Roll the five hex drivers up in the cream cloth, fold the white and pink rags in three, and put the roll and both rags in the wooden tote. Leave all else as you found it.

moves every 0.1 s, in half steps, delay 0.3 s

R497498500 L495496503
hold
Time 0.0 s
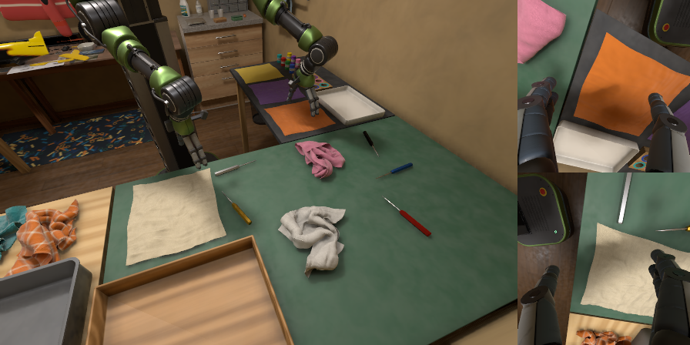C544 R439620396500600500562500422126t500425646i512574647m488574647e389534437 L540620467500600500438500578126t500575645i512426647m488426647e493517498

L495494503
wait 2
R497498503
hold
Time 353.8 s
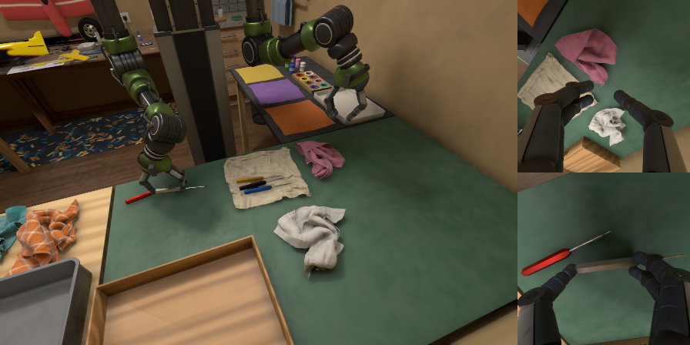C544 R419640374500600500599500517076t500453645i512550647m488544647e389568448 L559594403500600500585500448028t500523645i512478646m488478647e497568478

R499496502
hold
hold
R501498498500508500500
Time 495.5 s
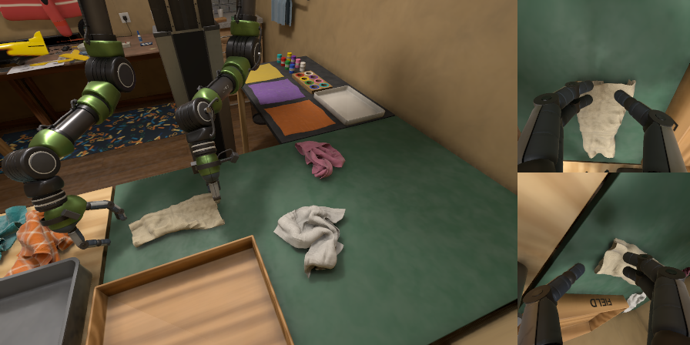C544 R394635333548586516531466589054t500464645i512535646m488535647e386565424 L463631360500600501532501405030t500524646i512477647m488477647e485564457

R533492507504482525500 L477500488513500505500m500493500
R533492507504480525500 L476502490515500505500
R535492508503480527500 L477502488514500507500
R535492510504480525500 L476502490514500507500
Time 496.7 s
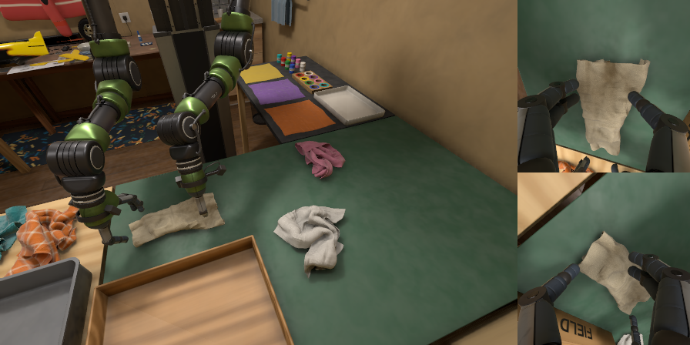C544 R407633337507595530517469594069t500456645i512543646m488543647e393565422 L452632355493597522531523408070t500544646i512457647m488457647e479556439

R515514505 L491516497
R507522505 L496520501
R503528503 L499522502
R501530503 L501524504
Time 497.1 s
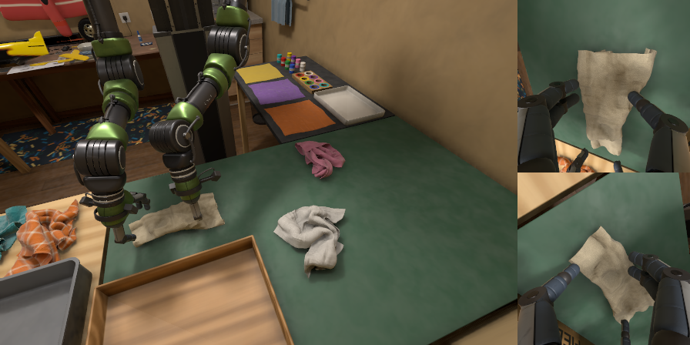C544 R412632338492594532511469594069t500456645i512543646m488543647e397564420 L449633353491595528531530410070t500544646i512457647m488457647e476551432

R501526503 L501522503
R501522503 L501520503
R501516503 L501514503
R501512503 L501510503
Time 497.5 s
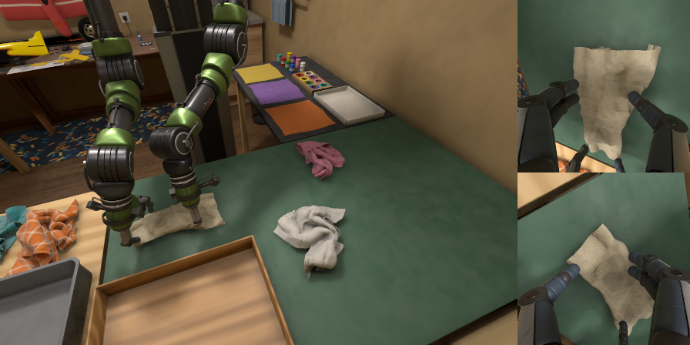C544 R412637338489594533511468594069t500456645i512543646m488543647e397564419 L448637353490595530531531410070t500544646i512457647m488457647e475549429

R501508503 L501508503
R501506503 L501506503
R499504502 L501506503
R499504502
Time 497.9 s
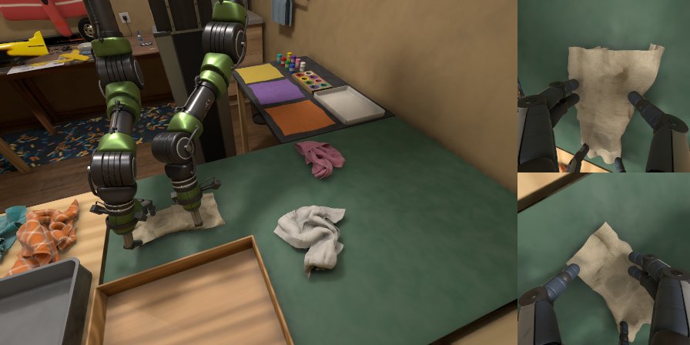C544 R412640338490594533511468594069t500456645i512543646m488543647e398563418 L448640353490595529531531410070t500544646i512457647m488457647e475548427

hold
hold
hold
R502500501t500499501
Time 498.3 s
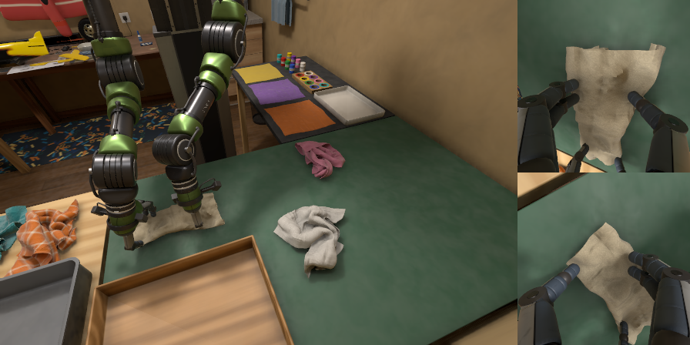C544 R412641338490594533511468594069t500456645i512543646m488543647e398563418 L448641352490595529531531410070t500544646i512457647m488457647e474547427

R503500499 L504500501
R504500495 L505500498502500501500
R505500491 L506500496
R507500487t500497500 L506500494
R507500486t500496500 L506500496502500501500t500502500
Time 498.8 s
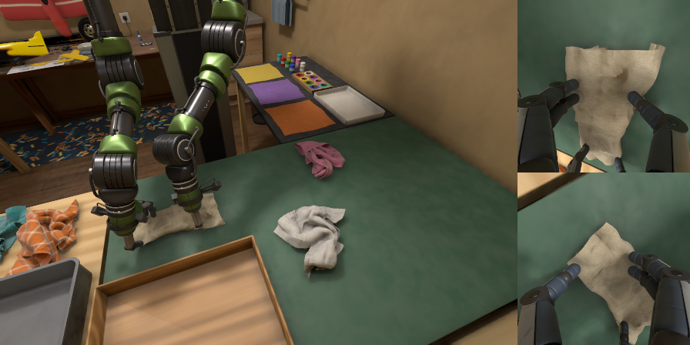C544 R412641337490594532511469594068t500458646i512543646m488543647e398563417 L448642352490595529531531410069t500543646i512457647m488457647e474547427

R507500486 L506498496
R507500487t500495500 L506498496501500503500
R507500487 L506498494t500503500
R507500486 L506498494502500501500
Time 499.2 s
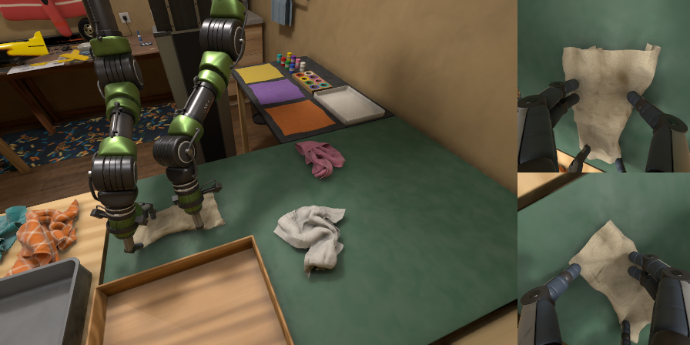C544 R413641335490594532511469594068t500458646i512543646m488543647e398562415 L449642351490595530530532410068t500542645i512457647m488457647e474545424

R507500486t500495500 L506498494502500501500t500503500
R507500487 L506498496t500503500
R505500487t500494500 L506498496502500501500
R505500487 L506498496
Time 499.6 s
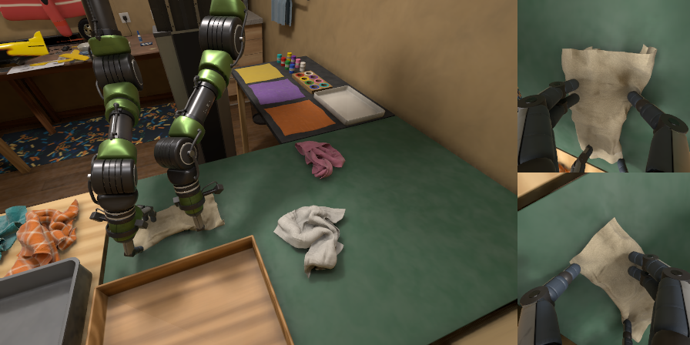C544 R414641333489594532511469594068t500457646i512543646m488543647e399561413 L449641350490595531530532410069t500543645i512457647m488457647e474544422

R505500485t500494500 L506498496502500501500t500503500
R507502487t500494500 L506498494
R507502487 L506498496502500501500
R505502491 L505500498
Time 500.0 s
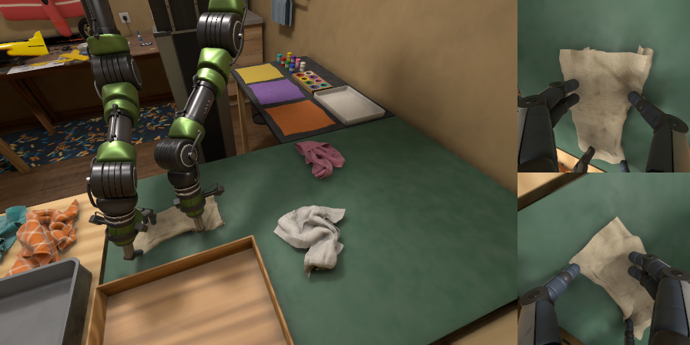C544 R415641331489594532511469594069t500457646i512543646m488543647e400560410 L450641349489594532530533411070t500544645i512457647m488457647e474541420

hold
R503500499
Rt500493500
hold
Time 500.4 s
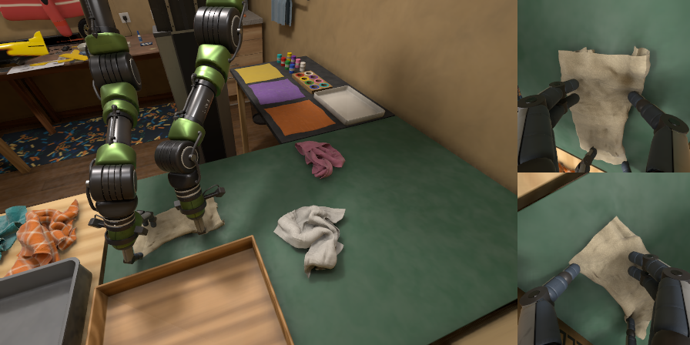C544 R415641329489594532511469594069t500457646i512543646m488543647e401559407 L451641348489594532530534411070t500544645i512457647m488457647e473538416

hold
R502496501t500501500i500496500m500496500 L503492503t500497500i500504500m500504500
R499488502t500509500i500495500m500495500 L502484505t500489500i500512500m500512500
R499478502t500510500i500495500m500495500 L502470505t500488500i500512500
R498468506t500505500i500495500m500495500 L504462508t500493499i500505499m500505499
R493464508497502497500t500504500i500495500m500495500 L506462513497498503500t500498500i500502500m500503500
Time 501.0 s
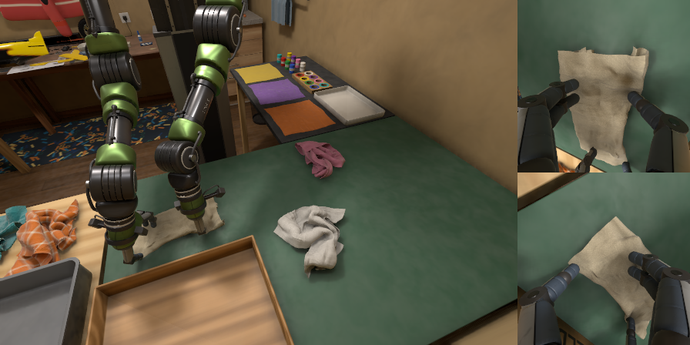C544 R416641328489594532511469594069t500456646i512542646m488542647e401559407 L451641348489594532530534411069t500543645i512458647m488458647e473537416

R485466512494506492500t500501500i500499500m500499500 L512468519492496504500t500493499i500505499m500506499
R476470513491512484500t500507499i500496500m500496500 L520480526487494508500t500484497i500513498m500513498
R469476517488516479500t500501500i500497500m500498500 L527490531482494509500t500497500i500502500m500502500
R462478518487520476500t500505499i500495500m500495499 L531498534479492512500t500505501m500497501
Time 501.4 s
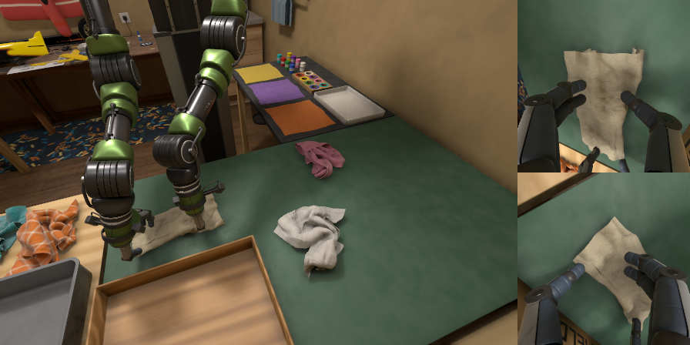C544 R415637329490594532511469594055t500464646i512536646m488536647e400560409 L451636348489594532530534411049t500533645i512467646m488467646e476544423

R462480518485520476500t500498500i500499500m500499500 L532502537477492511500
R461486516488520475500 L532502537477490511500i500497501
R461492514492520474500 L532502537477492511500
R463498510497518473500 L531502534477492511500
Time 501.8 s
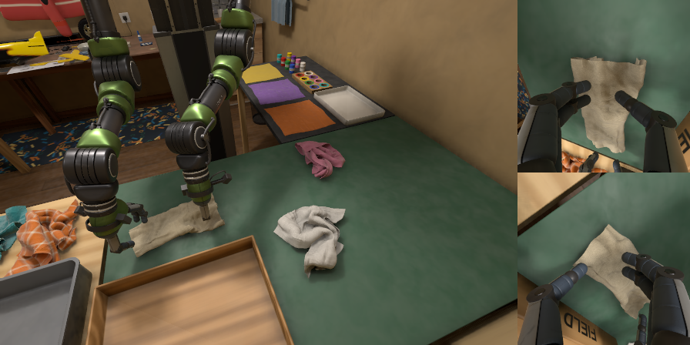C544 R411633330502596527515473595048t500468645i512533646m488533647e396563417 L455634352484596523532527409037t500527644i512473646m488473646e481555436

R464504506498518474500 L532504535477492511500
R465508505501518473500 L532504535477492511500
R465510503501518473500 L532504535477492511500
R465510503501518473500 L531502534477492511500
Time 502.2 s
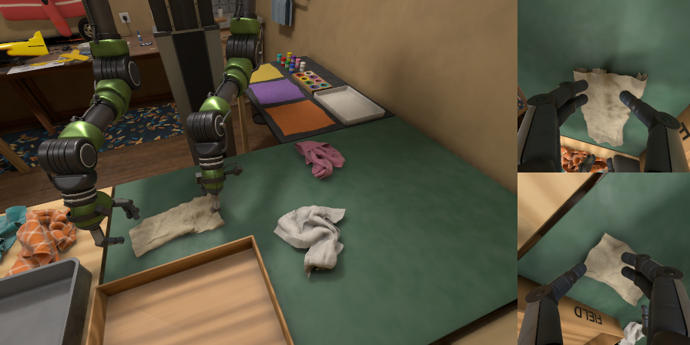C544 R405632332519596520522475594049t500466645i512533646m488533647e391565424 L460635357477597509535517408045t500532645i512470647m488470647e486562451

R467510503502516475500 L531502534477492511500
R471508503502514477500 L526502530482492510500
R478506503502510484500 L521502524484494509500
R485502501500508489500
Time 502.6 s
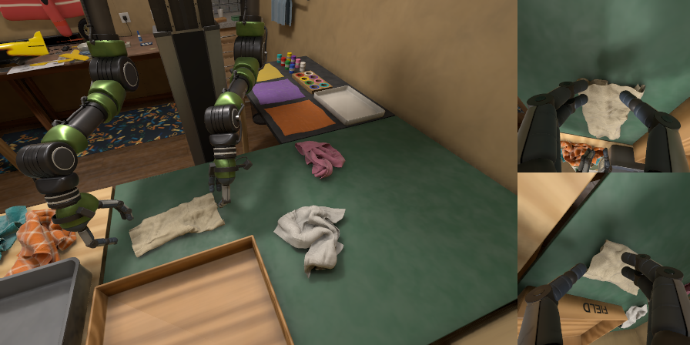C544 R399633333536592518528471592050t500466645i512533646m488533647e388566425 L465635362471595496538508408045t500532645i512470647m488470647e491566464

L506500508495498502500
R497500501501502498500
hold
R501498503
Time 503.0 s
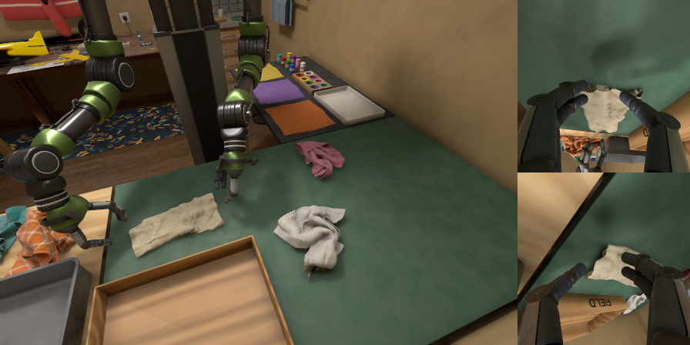C544 R395634333547587516530467589050t500466645i512533646m488533647e386565424 L468636366466593485541501409045t500532645i512470647m488470647e493568474

hold
R504498506499498502500t500491500i500509500m500509500 L499498504503500499500t500508500i500492500m500491500
R507496509501496509500t500490500i500510500m500510500 L494498504505502498500t500512500i500487500m500487500
R514496513503492516500 L487496506513504494500t500511500
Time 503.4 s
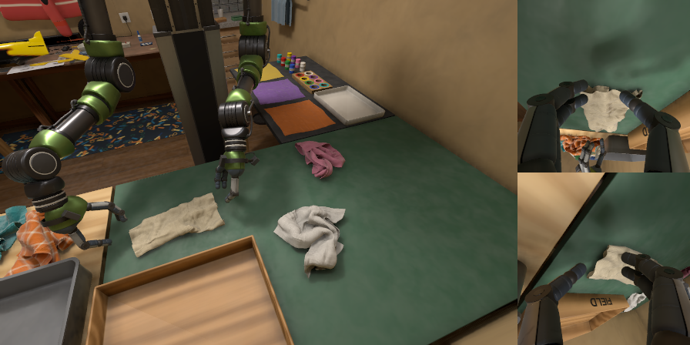C544 R395635333548586516531466589050t500466645i512533646m488533647e386565424 L468636366466593485542500409045t500532645i512470647m488470647e493568474

R521492518505488523500 L480494508518506490500
R527492524505484527500 L475492510524508487500
R529492525507482530500 L475492512525508488500i500499500
R531492528506482532500 L473490512527508488500
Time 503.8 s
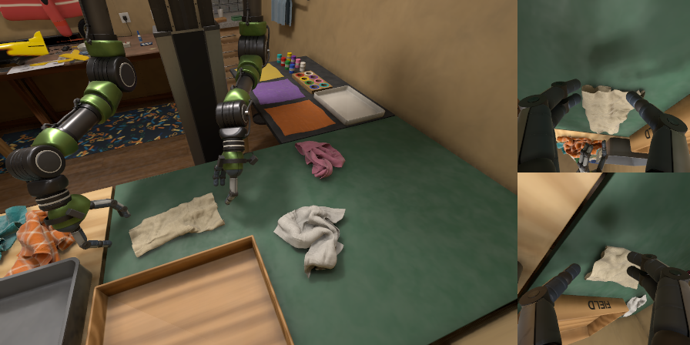C544 R396634334543589518530467589068t500457645i512542646m488542647e387566425 L467636366468594489541503409067t500542645i512458647m488459647e493568473

R531492528506484532500 L473490512528508486500
R531492528506484532500 L473490512528508486500
R531492528506484532500 L473490512528508486500
R531492528508482532500 L472492514528508486500
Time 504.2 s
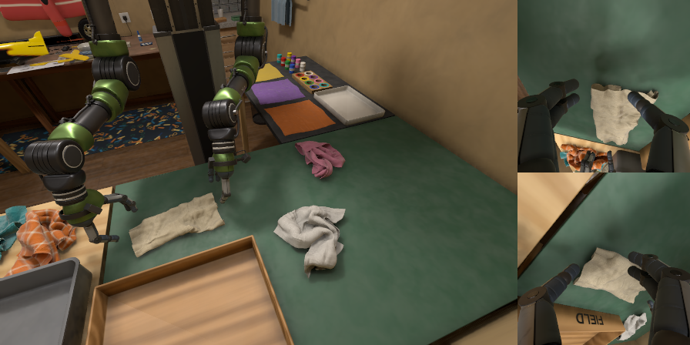C544 R400633338525594525527469591069t500456645i512542646m488543647e390566426 L463635368474597504537514408070t500544645i512457647m488457647e491567467

R531492528508482532500 L472492514528508486500
R529496525507484530500 L475494512525508488500
R524502521505488523500 L480498510520506490500
R518510515503492516500 L485506507515504495500
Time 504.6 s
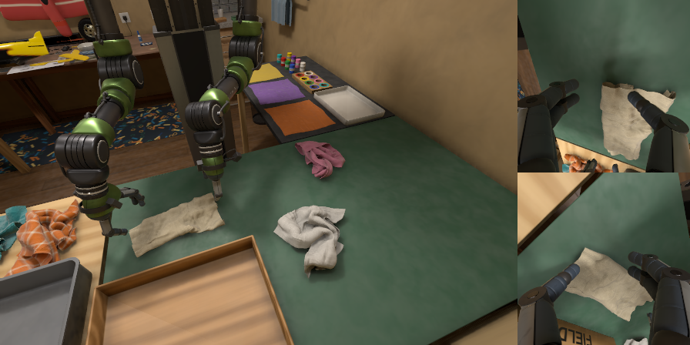C544 R405633342505595530524470592069t500456645i512542646m488543647e392566428 L458633370482596520535526410070t500544645i512457647m488457647e487565458

R509518510 L492516506508502496500
R504524506 L497522503
R502528505 L499524502
R503526503 L499522502
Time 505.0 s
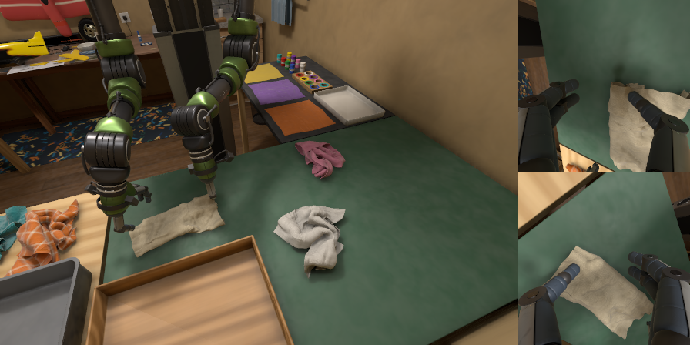C544 R408633345491594532521471593069t500456645i512542646m488543647e395566427 L455634372488594532534534412070t500544645i512457647m488457647e484562451

R501522503 L499518502
R501516503 L499512502
hold
L501502503
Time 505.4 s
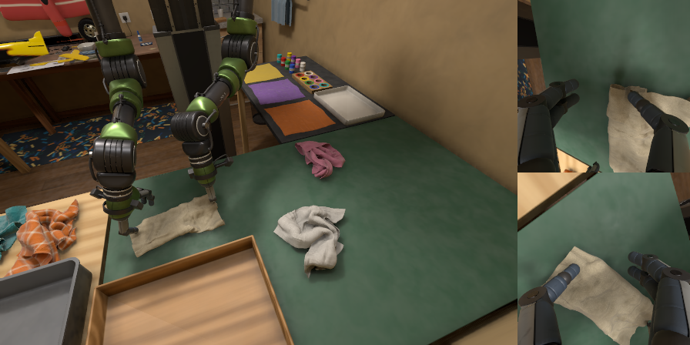C544 R409638346490594532521470593069t500456645i512542646m488543647e395566427 L455638372489594533534534412070t500544645i512457647m488457647e483562450

hold
hold
R501500503 L501502503
R499502502 L499502502
R499504502 L500504500
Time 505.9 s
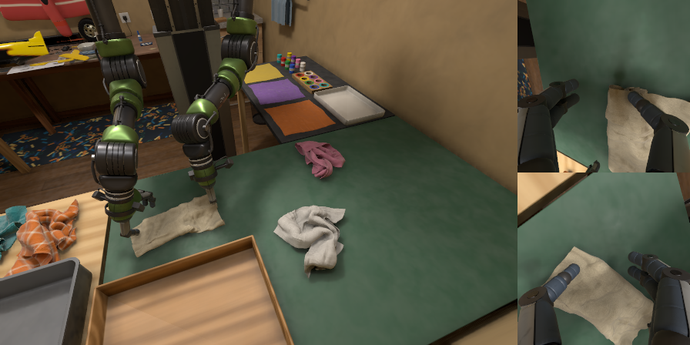C544 R409639346490594532521470593069t500456645i512542646m488543647e395566426 L455639372489594532534534412070t500544645i512457647m488457647e483561449

R499506502501500503500 L498506499
R501506504 L498508499
R501506504 L498508499
R501506503 L497508501
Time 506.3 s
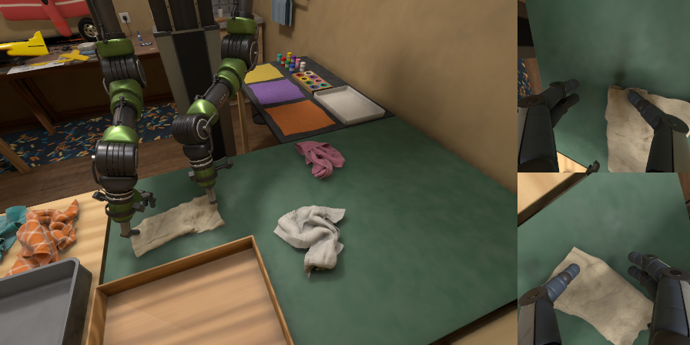C544 R408640346490594532521470593069t500456645i512542646m488543647e395566426 L455639372489594533534534412070t500544645i512457647m488457647e482561449

hold
R501502503
L499502502
hold
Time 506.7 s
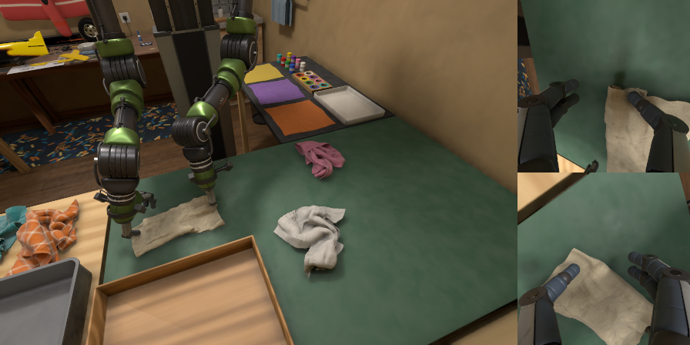C544 R408641346489594533521470593069t500456645i512542646m488543647e396566426 L454641371489594532534534412069t500544645i512457647m488457647e482561448

Lt500501501
Rt500499501
R499500502 Lt500502501
R499500504
R498502506 L499502504
R496502511 L498502506
R495502515 L499504508t500503500
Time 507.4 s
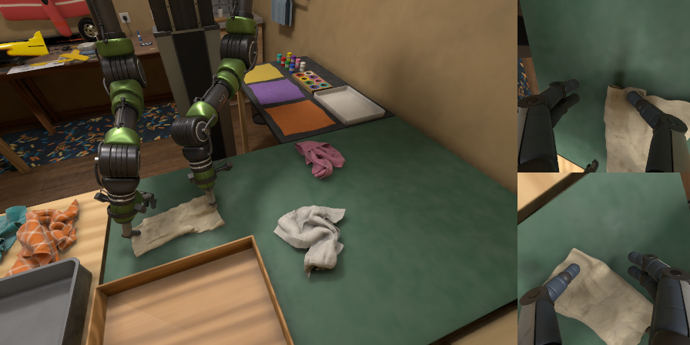C544 R408641346489594532521471593069t500456646i512542646m488543647e396566426 L454641371489594532534534412069t500543646i512457647m488457647e482561448

R493502521t500499500 L499504510
R490502522 L498504512
R490502522 L497504514
R490502522t500501500 L497504514
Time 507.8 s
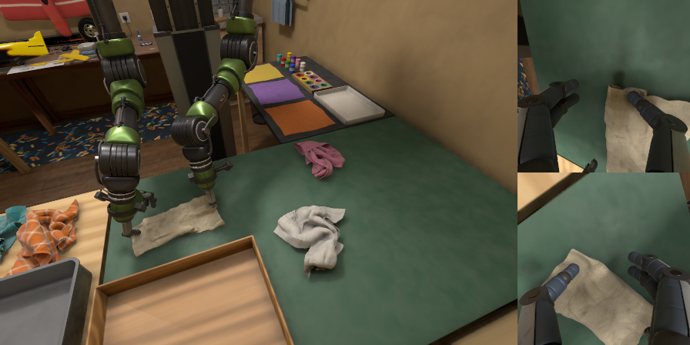C544 R408641347489594532521471593070t500455646i512542646m488543647e395566427 L454641372489594532534533412070t500544646i512457647m488457647e482561448

R492502523 L497504514
R492502523 L497504514t500499500
R492502523t500502500 L497504514
R492502523 L497504514t500498500
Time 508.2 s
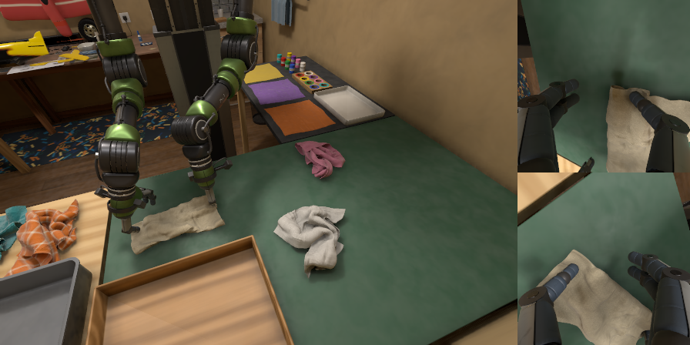C544 R407641350489594532521471593071t500455646i512542646m488543647e394567430 L454641373489594531534533412072t500546646i512457647m488457647e482562450

R492502523 L497504514t500498500
R492502523 L497504514
R490502522 L498504512
R490502522 L500504513t500498501
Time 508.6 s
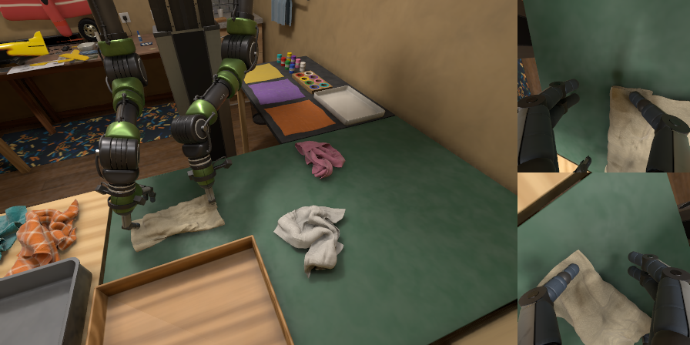C544 R406641353489594532521471593070t500455645i512542646m488543647e393567433 L453641374489594531534533412072t500546645i512457647m488457647e482562451

R493502521 L500504513
R493502519 L500504513
R495502515
L499504508t500499500
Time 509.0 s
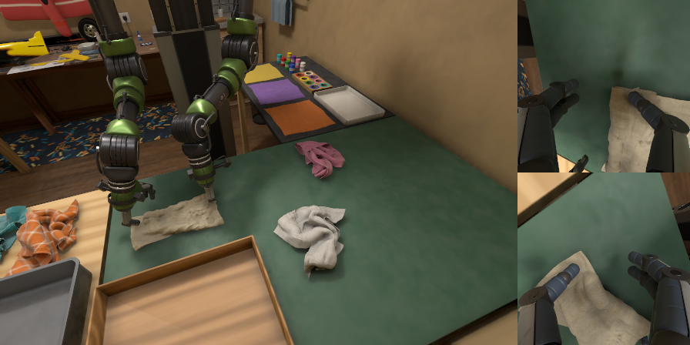C544 R404641356489594532521471593069t500456645i512542646m488543647e392568436 L453641375489594531534533412070t500544645i512457647m488457647e483562452

hold
hold
hold
R499494504t500509500i500495500m500495500 L502498507t500492500i500508500m500508500
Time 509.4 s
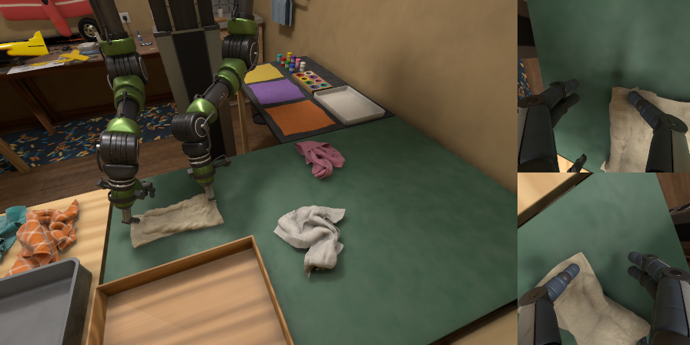C544 R404641357489594532521471593069t500456645i512542646m488543647e392568438 L453641376489594531534533412069t500543646i512457647m488457647e483563452

R499486504t500510500 L502490507t500488500i500512500m500512500
R499474504t500505500i500495500m500495500 L502478505t500488500i500512500m500512500
R497464501t500504500i500495500m500495500 L504468501t500488500i500512500m500512500
R493464495498502495500i500495500m500495500 L507468498497500501500t500497499i500502499m500502499
R489470488496508488500t500504500i500498500m500498500 L512474496490498503500t500488497i500509498m500509498
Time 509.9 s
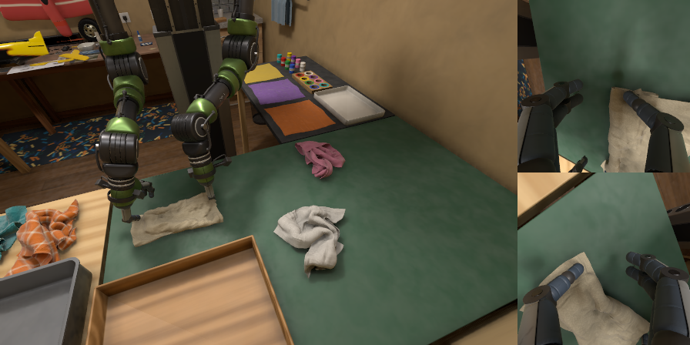C544 R403640358489594533521470593058t500463646i512539646m488539647e392568438 L453640376489594532534534412053t500535646i512465647m488465647e483563453

R482482479495514479500t500511498i500493499m500493499 L517484493483496505500t500496500i500505500m500505500
R478492473493518472500t500503500i500498500m500497500 L524494491477494507500t500491498i500508499m500508499
R473496469492522468500t500497500m500499500 L526498486472492507500t500501502i500501501m500501501
R473498467490524467500t500494501 L529500485470492508500t500495499i500504499m500504499
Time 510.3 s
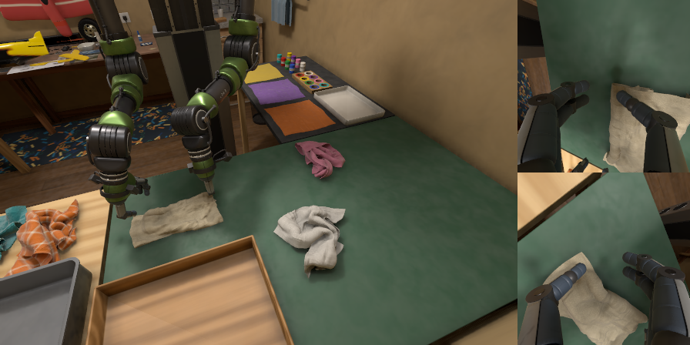C544 R402635356493595532522471593051t500467646i512535646m488535647e391568439 L454636376488595529534532411034t500524644i512474646m488474646e484563454

R471500467491524465500 L529500485470492508500t500503502i500499501m500499501
R471502467491524465500 L528502486470492508500t500503501
R471502469491524465500 L528502486470492508500
R473500469490522467500 L528502486470492508500
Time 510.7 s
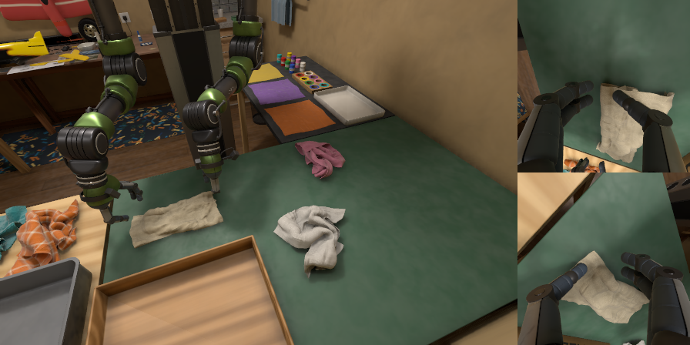C544 R399635351514595527528470591049t500467645i512532646m488532647e390568438 L458635373483598514536520409025t500520645i512478646m488478646e487566461

R478500473493520472500 L524502487475492506500
R482500479493516478500 L518500491479494505500
R489500488496510486500 L512500496
hold
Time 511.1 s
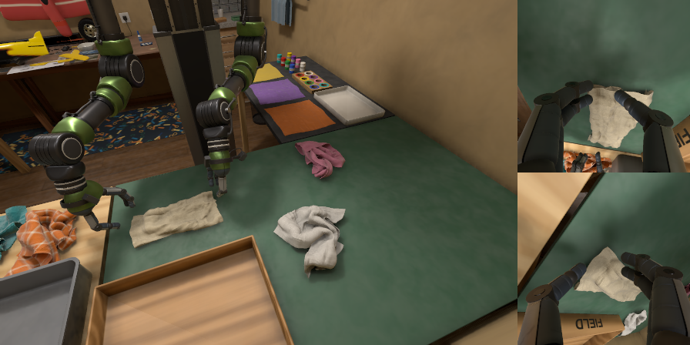C544 R394635345536591520534468588049t500466646i512532646m488533647e389568436 L462636370478598497540506408030t500524646i512477647m488477647e490567469

hold
hold
hold
R505498504497496503500t500492500i500509500m500508500 L497500501501500498500t500508500i500492500m500492500
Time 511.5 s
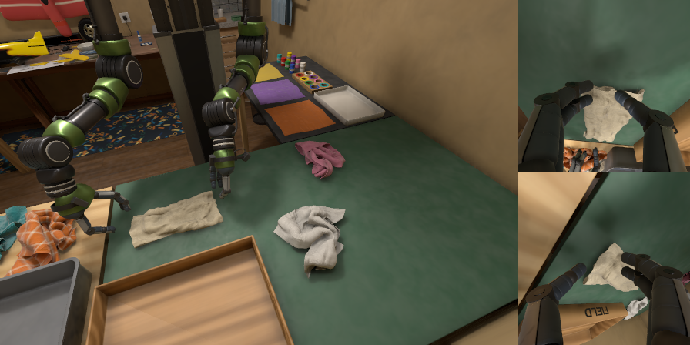C544 R393635343544588515536467587049t500466646i512532646m488533647e388567434 L464636368476597490542500409030t500524646i512477647m488477647e492568473

R509498505495492509500t500491500m500509500 L494498500501500496500t500516500i500484500m500484500
R517496506490486516500i500508500m500508500 L487498500503500492500t500518500i500482500m500482500
R521494507489482519500 L485496499504502489500
R525494507486478523500 L484496499505502487500
R525494507485478524500 L482494498505502485500
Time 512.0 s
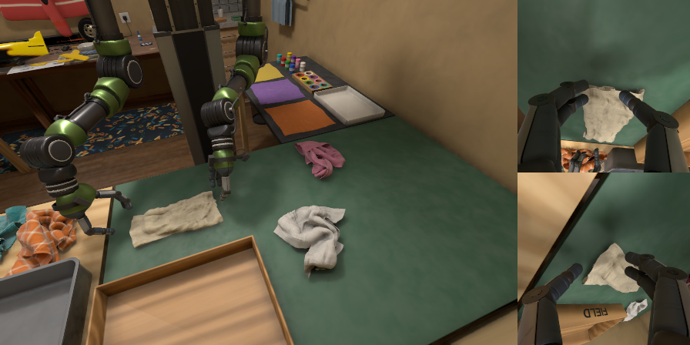C544 R393635343541590515535469589063t500459646i512539647m488539647e388567435 L463636368478597490542500409050t500534646i512467647m488467647e491568472

R526496509485478524500 L481496500507502486500
R527494507485478524500 L482494498507502486500
R526496509485478524500 L482496498507502487500
R525494507485476524500 L482496498505502487500
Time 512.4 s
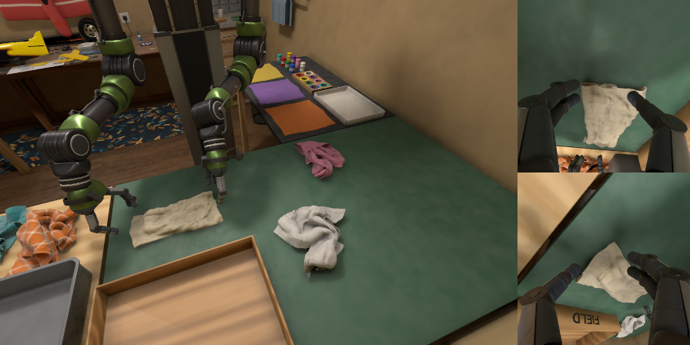C544 R397635344528595512527480594067t500457646i512541646m488542647e389568439 L461636368485599493541500409068t500543646i512458647m488458647e490567469

R525496509485476524500 L482496498505502487500
R525496509486478523500 L481496500505502487500
R523496508487482519500 L484496499505502487500
R517496506490486516500 L487496500
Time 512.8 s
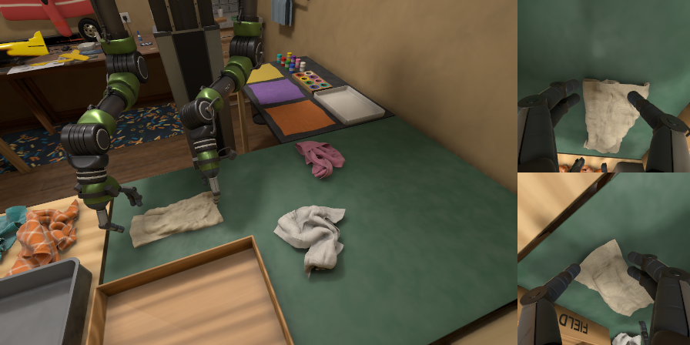C544 R401634344513599507517491598067t500457646i512542646m488542647e390568444 L458635367493600497540500408068t500543646i512458647m488458647e487566465

R511496504494490511500 L493498502504500495500
R505498504
hold
hold
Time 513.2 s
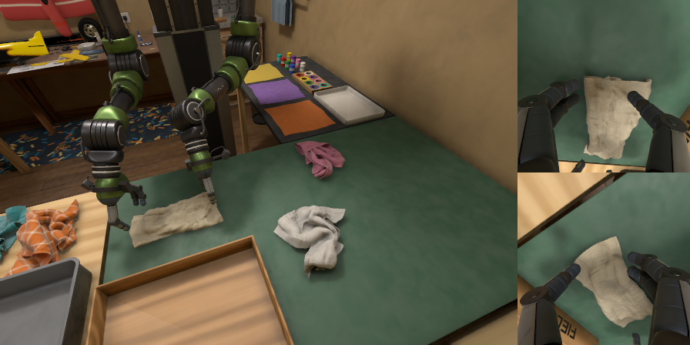C544 R404634345501600501507499600067t500457646i512542646m488542647e390568447 L455635367499600499539499408068t500543646i512458647m488458647e485565461

hold
R501498503
R503498503 L503498503 B500499500
R507498505 L508498503 B500497500
R511498506 L511500504 B500495500
R514500507 L514500507 B500493500
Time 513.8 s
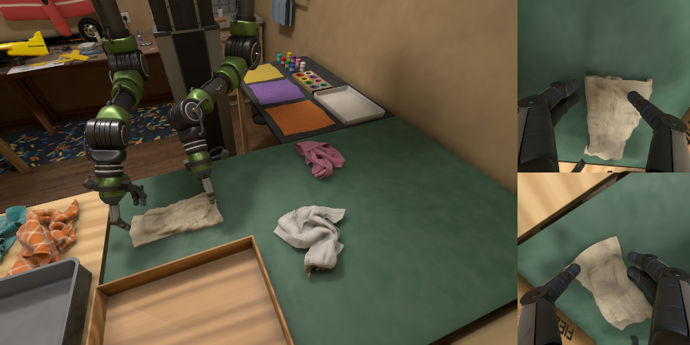C544 R404634345500600500506500600067t500457646i512542646m488542647e390568448 L455635367500600500539500408068t500543646i512458647m488458647e484565461

R519500507 L516500508 B500492500
R523500508 L520498509 B500491500
R524498510 L525498509 B500490500
R528498512 L530498512 B500488500
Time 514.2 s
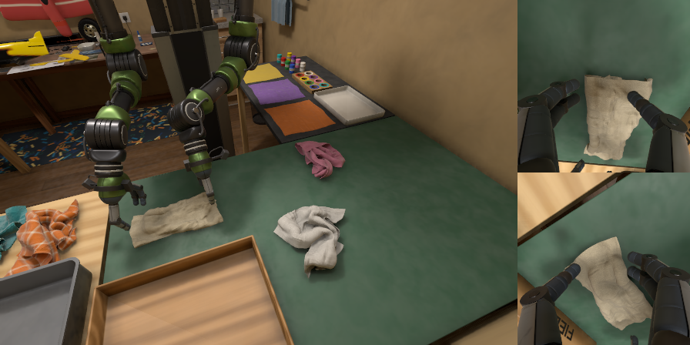C544 R404634345500600500506500600067t500457646i512542646m488542647e388568447 L455635367500600500539500408068t500543646i512458647m488458647e483565461

R531498513 L531500513 B500487500
R534498512 L533498514 B500486500
R536498513 L534498512 B500485500
R538498513 L540500514 B500484500
